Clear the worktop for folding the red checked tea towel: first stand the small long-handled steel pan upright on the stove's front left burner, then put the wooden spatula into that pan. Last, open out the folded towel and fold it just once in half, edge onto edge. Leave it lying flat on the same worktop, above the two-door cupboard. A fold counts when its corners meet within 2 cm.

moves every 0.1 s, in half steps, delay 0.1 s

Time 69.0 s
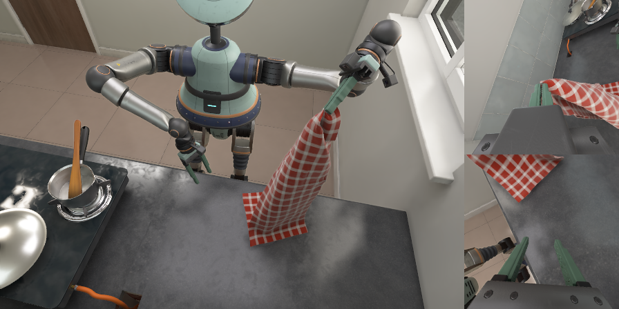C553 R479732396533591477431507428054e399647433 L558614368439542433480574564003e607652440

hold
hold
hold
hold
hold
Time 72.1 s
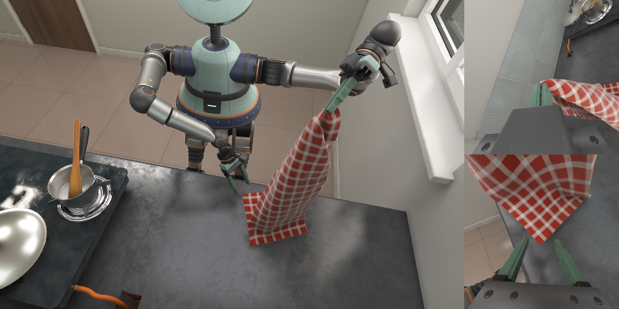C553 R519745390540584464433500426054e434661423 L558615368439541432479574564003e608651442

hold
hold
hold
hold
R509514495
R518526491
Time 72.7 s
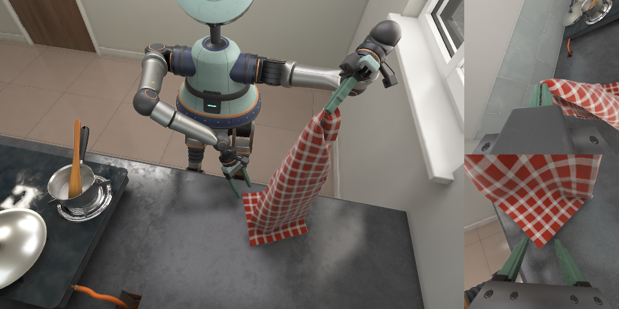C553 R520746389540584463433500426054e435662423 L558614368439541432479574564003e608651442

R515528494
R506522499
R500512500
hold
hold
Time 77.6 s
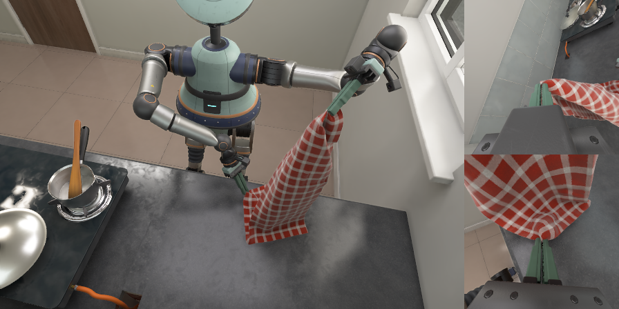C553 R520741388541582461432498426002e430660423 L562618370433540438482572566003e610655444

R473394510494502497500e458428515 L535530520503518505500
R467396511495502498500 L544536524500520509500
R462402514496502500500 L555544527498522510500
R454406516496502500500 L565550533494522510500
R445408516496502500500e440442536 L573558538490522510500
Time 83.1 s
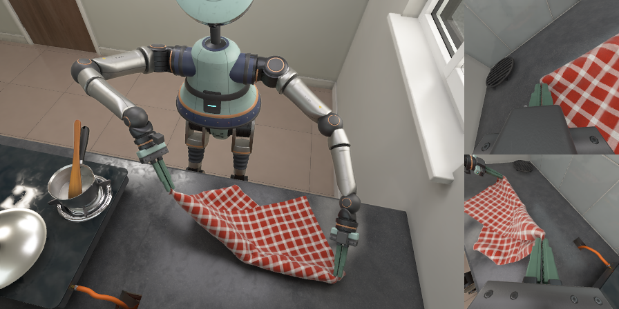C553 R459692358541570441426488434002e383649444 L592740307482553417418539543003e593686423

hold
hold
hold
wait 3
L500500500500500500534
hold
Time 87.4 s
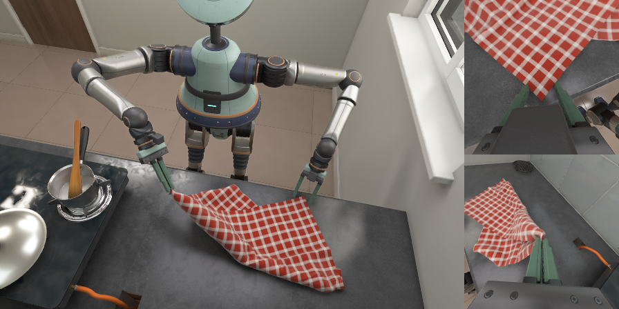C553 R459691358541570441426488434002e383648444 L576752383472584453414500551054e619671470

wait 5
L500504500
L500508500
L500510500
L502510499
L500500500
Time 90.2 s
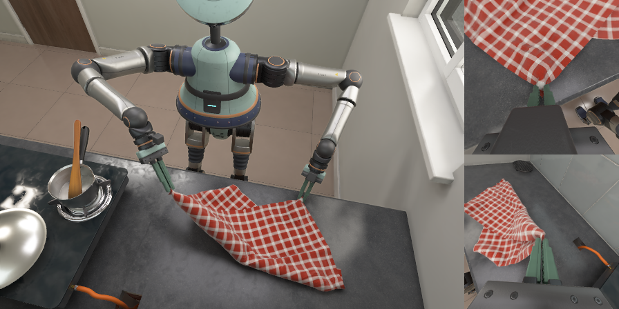C553 R459691358541569441426488434002e383649444 L575753383472584453414500551007e619671469

L503504496502500499495
hold
hold
hold
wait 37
R504490507 L504478500495502496500
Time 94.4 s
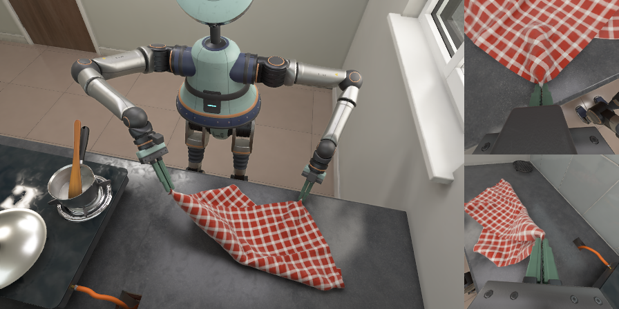C553 R459691358541569441426488434002e383649444 L575753383472584454414499551003e619671468

R508478519501500497500 L507450501491506491500
R509464529503500496500 L505420502486508487500
R509458534503500496500 L506402503483512484500
R512456535503502496500 L508396502483514484500
R514456538503502496500 L511394503484512486500e497512545
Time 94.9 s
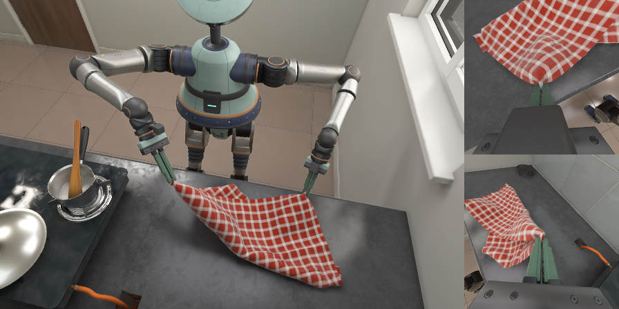C553 R461684365542569442425491434002e381644447 L577735383477581446419515557003e619671480

R514454543503500496500 L514392504481512490500e495516546
R516452546 L519392506478512493500e493516547
R517452550501500497500 L527398508478512498500e491518543
R520452555500502496500 L534398509477512503500e490522544
R520452559 L537398510475512509500e488524538
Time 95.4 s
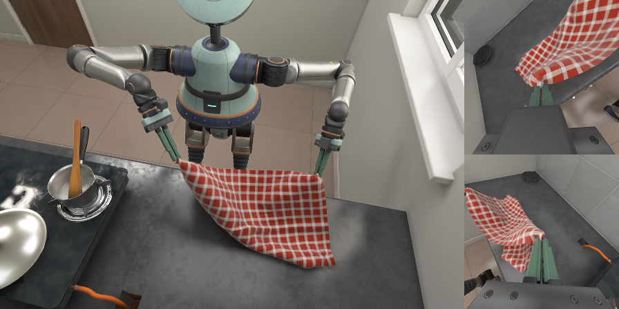C553 R465671377544569442425494435002e380638452 L583706385476571434427531561003e617676493

R520452559501500497500 L537400510474512511500e490524528
R520452559 L539400509473512510500e492522515
R519452558501500497500 L540400511475512509500e495522503
R519454558500500496500 L541406512474510511500e496522497
R519458558 L542412511474508514500e497522495
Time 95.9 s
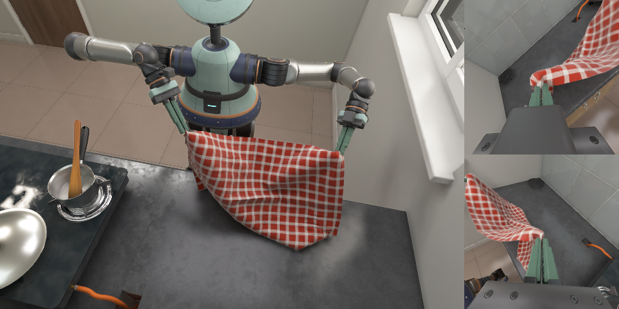C553 R471657393546568442424496435002e380631459 L593678388462551423431540560003e615683497

R519462553 L546422510472508515500
R520464550 L547430511471506518500
R518470551502500499500 L549438510470506520500
R516470551 L550440512470504520500
R516470548e509474520 L550440512472504520500
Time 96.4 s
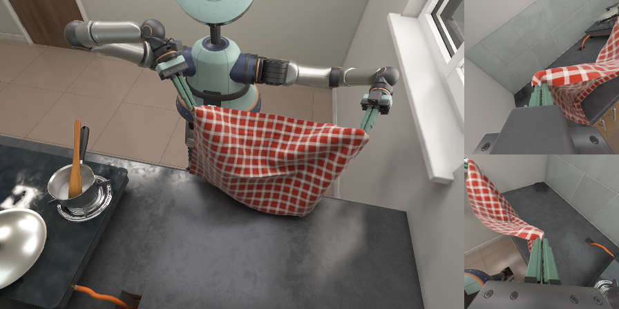C553 R476648408546567442424497435002e381625463 L606658392450521416428543554003e614688494

R517468550 L550438512472504520500
R517470550502498499500 L548440513471504518500
R516472548 L546442514471504518500
R514476538 L540452511476504515500
R511480528 L532464508482502512500
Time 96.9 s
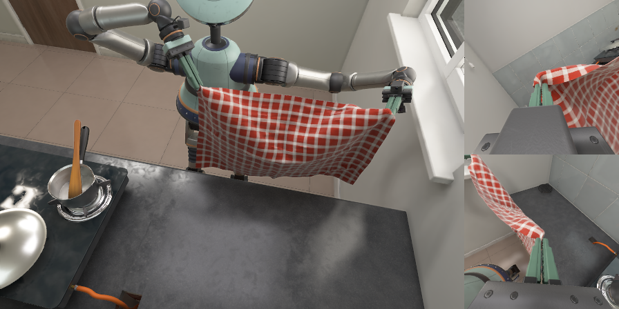C553 R480640421547567443424497435002e384619467 L620641396446490417422543545003e615690488

R506490515 L515480503490502507500
L505492502
hold
L500502500500498500500
hold
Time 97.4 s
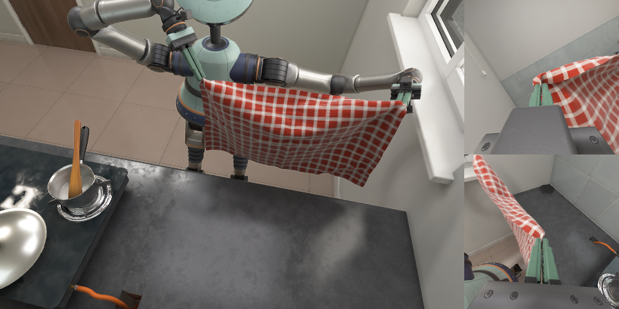C553 R481638424547568443424498435002e385618468 L623638396445482418421542544003e615690487

hold
hold
hold
hold
hold
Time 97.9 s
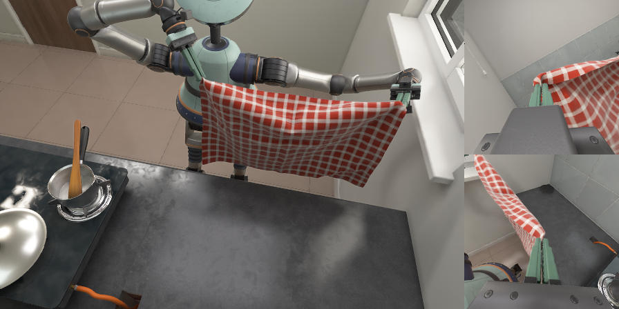C553 R481638424547568443424498435002e385618468 L623638396446482418420542543003e615690487

hold
hold
hold
hold
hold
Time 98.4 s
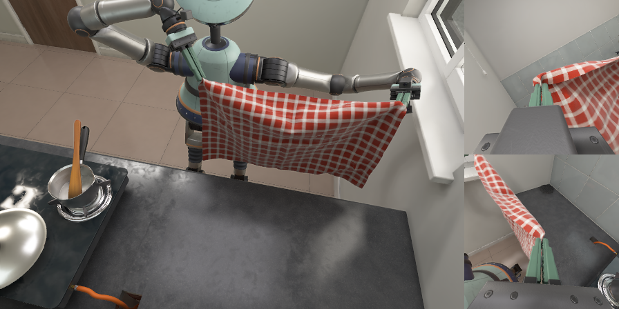C553 R481638424547568443424498435002e385618468 L623638396446482418420542543003e615690487

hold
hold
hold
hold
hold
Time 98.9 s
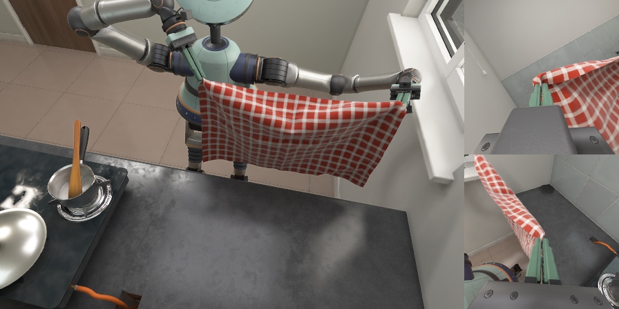C553 R481638424547568443424498435002e385618468 L623638396446482418420542543003e615690487

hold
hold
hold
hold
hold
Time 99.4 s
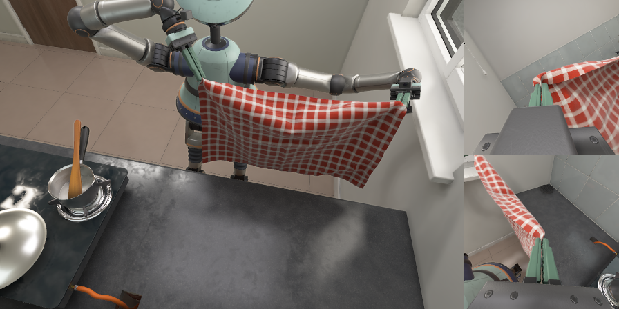C553 R481638424547568443424498435002e385618468 L623638396446482418420542543003e615690487

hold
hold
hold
R496516497 L502514495507506501500
R493532495503502501500 L503532489514512501500
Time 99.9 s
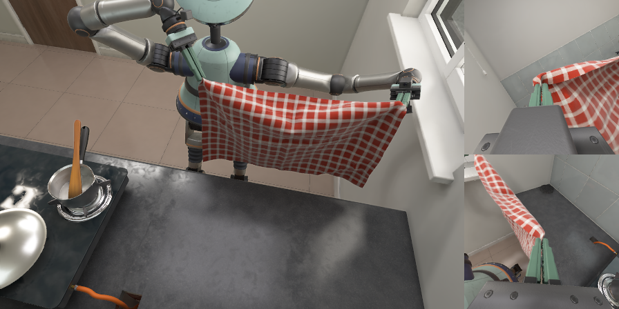C553 R481638424547567443424498435002e384618468 L623638396445482418421542544003e616690486

R491548491503504501500 L505548484522516502500
R489556488503504501500e487514500 L504556482526518502500
R488560486504504500500e484516500 L505558479526520502500
R486558482 L503558476525518500500
R486548469502504499500 L499546464521512500500
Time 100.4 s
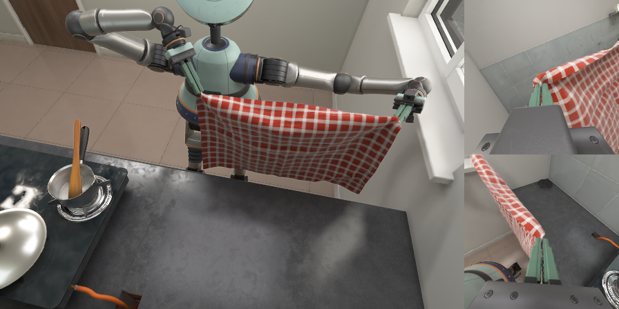C553 R478653421545569444423499437002e381623467 L624652391432498426429530564003e618682479

R484536457500508500500 L495534453516504500500
R482522441497508499500 L490522439510496497500
R484510432497508499500 L488512431507490496500
R482506428497508499500 L486506426505486497500
R483504425496508500500e504508482 L486506423503486496500
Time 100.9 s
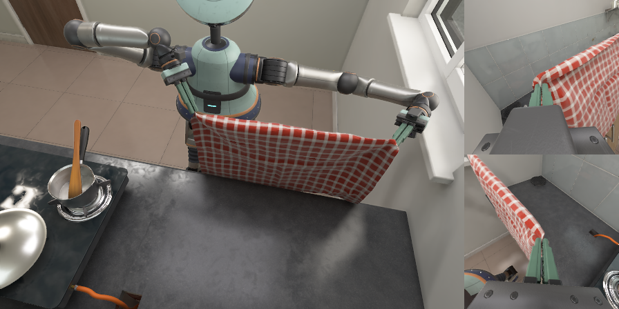C553 R474660407543568441419500441002e380627461 L622659376433508427429523567003e619675472

R482504424495508498500e507506483 L486506426503486496500
R481506426496508497500 L486506428503486496500
R482510428497508499500 L486510428503486496500
R484514432497508499500 L488516431504486498500
R485526438497506499500 L489526438504488498500
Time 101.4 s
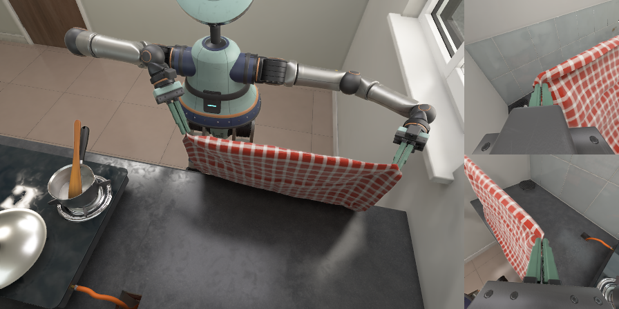C553 R470662386539566436415499447002e382630455 L617661356442512419423524559003e618669464

R486534444 L489534445504492498500
R489530458500502500500 L493532461502494499500
R494522476 L497524477502496499500
R496518484 L499518485
R494518485 L499516485502498499500
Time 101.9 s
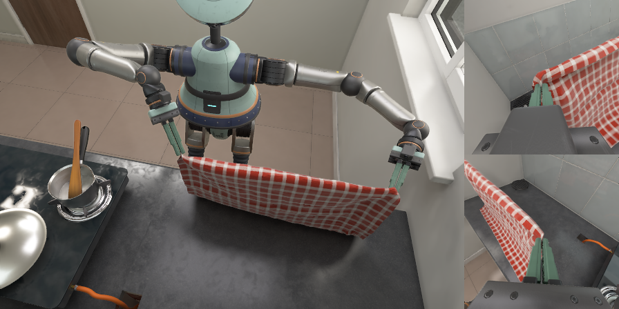C553 R467669375538566435414499449002e383635451 L615669344447515416420523555003e617667458

R493518483 L495518482
R495520482e502504495 L497522481502496499500e496510488
R494528476502502499500e506508490 L495530473503496501500e494516480
R493538465e505516484 L495544464504494500500e491518471
R489548458 L492556455504492500500e488518468
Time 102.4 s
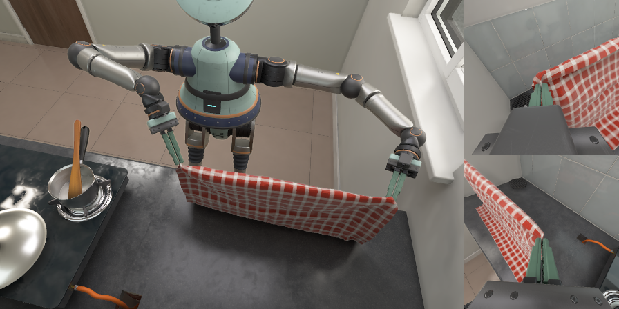C553 R466676369538566435414500449002e384638448 L614675339449517416419522554003e615668453

R488554456 L490560456504492498500e487518466
R488558456498500501500 L493556456504490498500e485524467
R490560456496500500500 L493560456504490498500e484530466
R491560457 L493562456504490498500e481528469
R489558458496502500500 L492558459504488498500e483532468
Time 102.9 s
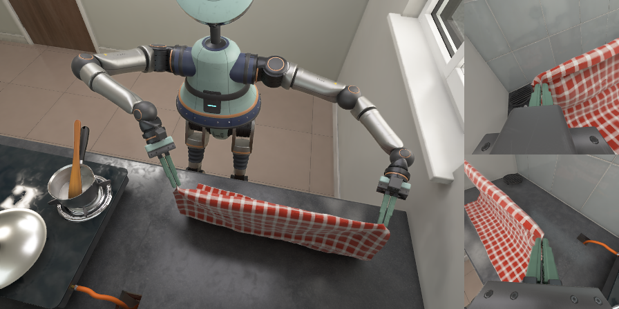C553 R463691357539565435414500449002e386647442 L611691326456521413415522548003e611675444

R490552464 L492552464504490500500e480534470
R492544472497500499500 L494544472504492500500e482524475
R494528480 L499528480504494498500e487516484
R495510491 L500510491
R497502499
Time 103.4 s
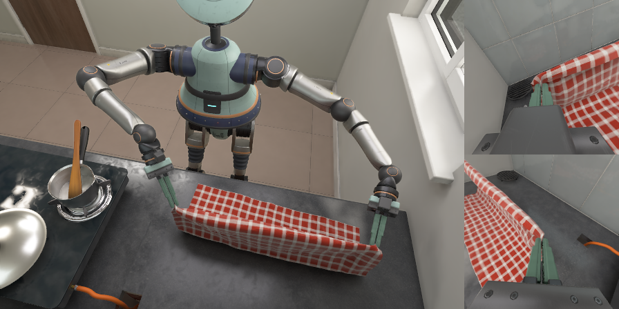C553 R462702349539563433414499449002e387652439 L609702318462524411412521543003e607681438

hold
hold
hold
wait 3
R504512512502500504500 L503512510504502495500
R509528525505498504500 L506528520510506488500
